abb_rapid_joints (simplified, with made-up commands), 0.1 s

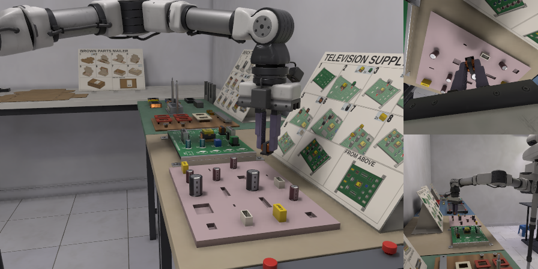R joints -48 100 97 90 80 82 -94, 798 30 90, 1 -1 -100, 80 -60 1, 16. Torso joints 613. Base. Camera 659 -623 279, 1 97 -25, 100 -1 0
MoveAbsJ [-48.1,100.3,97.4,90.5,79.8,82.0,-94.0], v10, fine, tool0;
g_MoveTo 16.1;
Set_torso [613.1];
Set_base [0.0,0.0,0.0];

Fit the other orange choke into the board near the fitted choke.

MoveAbsJ [-56.4,99.5,96.2,93.3,81.0,83.2,-65.8], v400, fine, tool0;
g_MoveTo 0.1;
Set_base [-0.1,0.1,0.0];
